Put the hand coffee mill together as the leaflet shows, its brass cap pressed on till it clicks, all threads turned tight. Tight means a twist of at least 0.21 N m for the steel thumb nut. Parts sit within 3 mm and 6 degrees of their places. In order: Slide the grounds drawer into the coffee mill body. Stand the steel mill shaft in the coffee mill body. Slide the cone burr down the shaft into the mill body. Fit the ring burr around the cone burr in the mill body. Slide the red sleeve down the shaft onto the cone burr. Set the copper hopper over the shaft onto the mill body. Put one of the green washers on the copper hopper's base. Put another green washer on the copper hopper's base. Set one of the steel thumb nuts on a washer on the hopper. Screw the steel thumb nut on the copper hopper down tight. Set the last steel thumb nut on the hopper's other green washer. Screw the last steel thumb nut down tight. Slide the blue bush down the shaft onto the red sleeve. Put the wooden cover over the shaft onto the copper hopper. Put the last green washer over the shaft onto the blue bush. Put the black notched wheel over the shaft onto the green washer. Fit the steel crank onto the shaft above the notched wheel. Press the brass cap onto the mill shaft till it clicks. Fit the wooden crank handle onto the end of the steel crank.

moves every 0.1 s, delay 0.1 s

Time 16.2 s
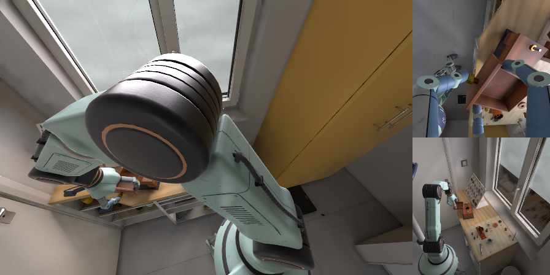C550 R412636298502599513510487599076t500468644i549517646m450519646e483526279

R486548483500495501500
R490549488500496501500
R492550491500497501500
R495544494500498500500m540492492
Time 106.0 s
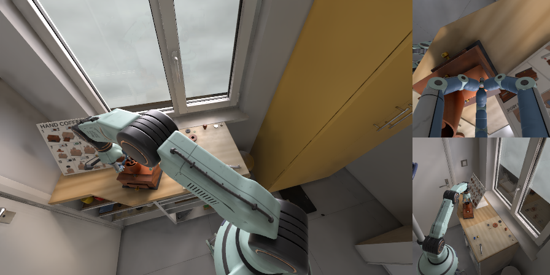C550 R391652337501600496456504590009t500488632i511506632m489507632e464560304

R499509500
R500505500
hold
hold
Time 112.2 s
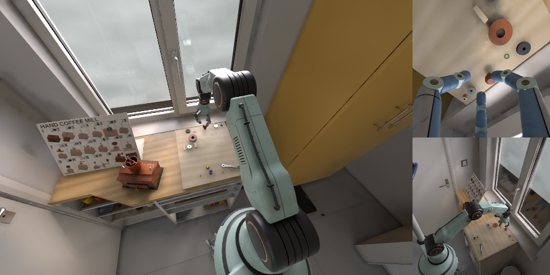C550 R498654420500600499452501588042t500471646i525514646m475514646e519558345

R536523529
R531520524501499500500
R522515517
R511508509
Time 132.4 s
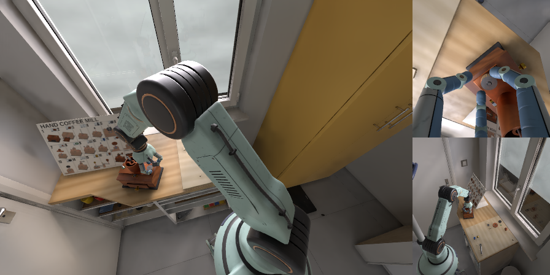C550 R426651338501600500404501471040t500474647i530513648m478513646e484534303

R490500510i496505500
R494500513i494502499
R499500516i494499499
R504500517i494497498
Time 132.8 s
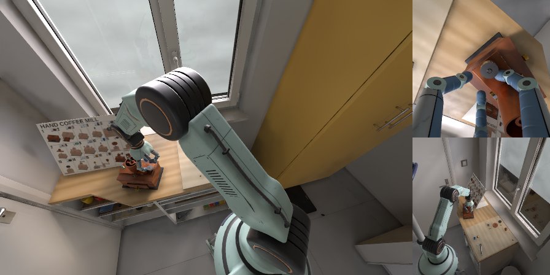C550 R423651344500600500404500471039t500474647i526518648m478513646e483537306

R512500513i497496499
R519500508i498495499
R522500498
R519501488
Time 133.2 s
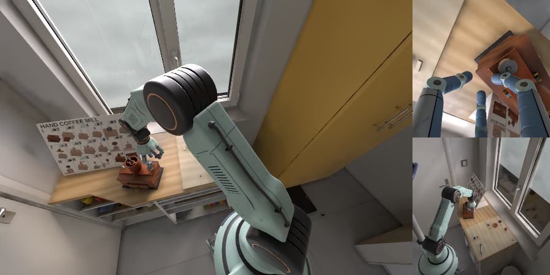C550 R430650347500600500404500472034t500474647i518515646m478513646e486535307

R510501482i504497501
R499500480i505498501
R492500483
R488500489i503501501
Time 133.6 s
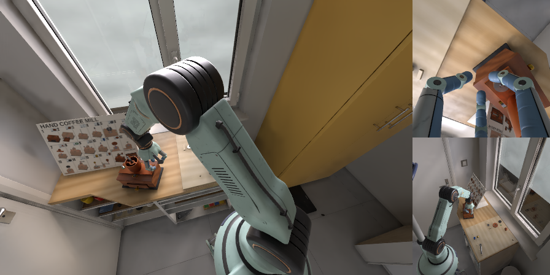C550 R431651339500600500404500471035t500474647i523510646m478513646e487532303

R487500494i501503500
R486500497i501503501
R487501502i499504500
R488501507i497504500
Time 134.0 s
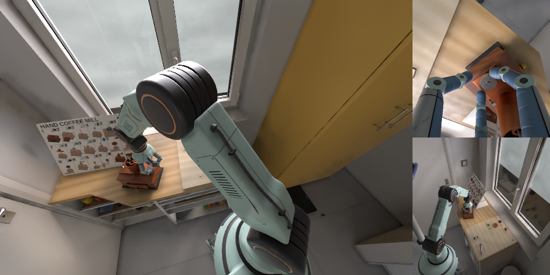C550 R426651338501600500404501471039t500474647i530509647m478513646e484534303

R490500512i494504499
R493500515i490503499
R499500518i487501498
R505500519i487499497
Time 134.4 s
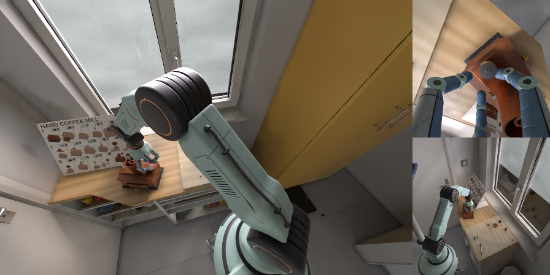C550 R423651343500600500404500471038t500474647i525516647m478513646e483537306

R513501514i492498498
R519500508i497498499
R520500498i503498501
R518500489i505499501
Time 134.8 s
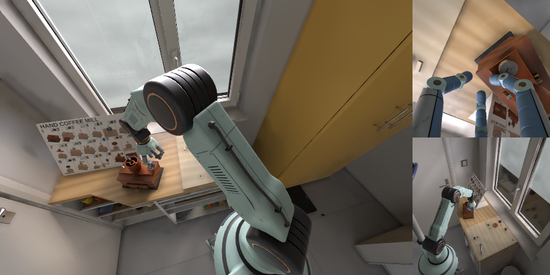C550 R430651347500600500404500471033t500474647i517514645m478513646e486535307

R510500483i506499501
R500501480i507500502
R492500484i503501501
R487500489i502502501
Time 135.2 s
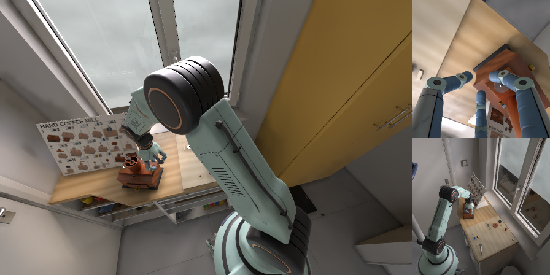C550 R431651339500600500404500471036t500474647i523511647m478513646e487532303

R486500494
R486500496
R490500494i498504500
R494500491i496504499
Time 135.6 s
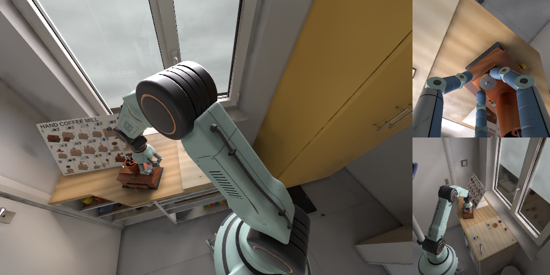C550 R426651336500600500404501471038t500474647i526512647m478513646e484533302

Ri495503499
R500500498i498501500
R500500500i499499500
hold
R499500501
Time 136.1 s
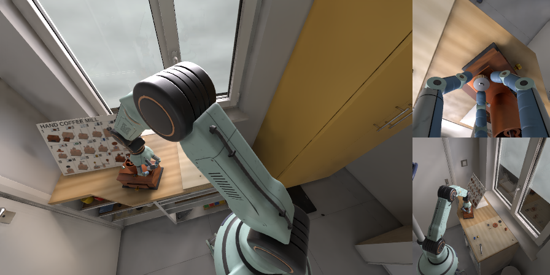C550 R426651335500600500404500471036t500474647i523513647m478513646e484533301

R497500508
R495500515
R494501517
R494501516
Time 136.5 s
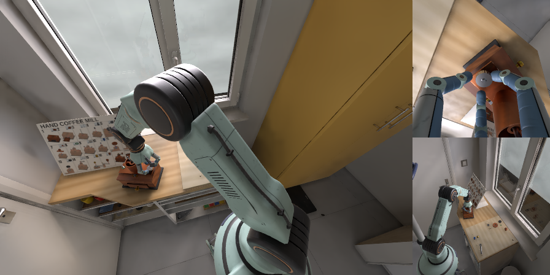C550 R424651339500600500404500471039t500474647i527515648m478513646e483536304

R499501517i493497498
R505500519i493495498
R513500515i495495498
R519500508
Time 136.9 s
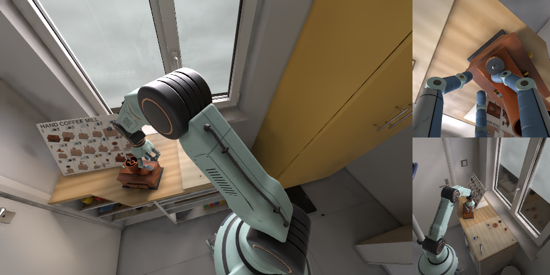C550 R425651346500600500404500471036t500474647i521515646m478513646e484537307

R521500497
R519500488i502498501
R509500483i503499501
R499500481i503501501
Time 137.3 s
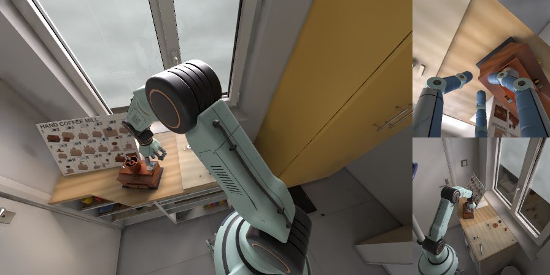C550 R433651344500600500404500471033t500474647i520511646m478513646e487532305

R492500484i502502501
R488500489
R486500494i501503501
R486500496i501505501
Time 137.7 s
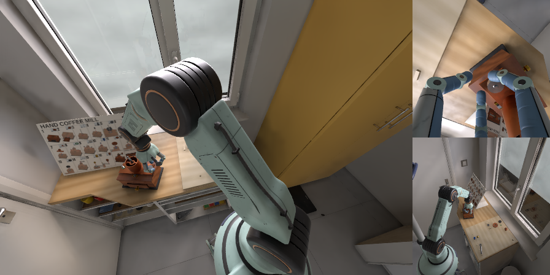C550 R429651338500600500404501471035t500474647i523507646m478513646e485533303

R490500494i500505500
R494500492i497505500
R498500494i496504499
Ri498501500
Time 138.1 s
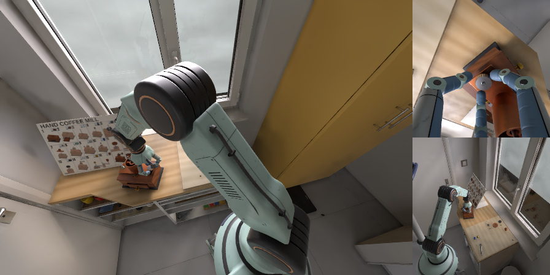C550 R426651335500600500404500471037t500474647i524513647m478513646e484533301

hold
R500500500
Rt500505500i496497500m504498501
Ri495497500
Rt500505500i495497500m504498500
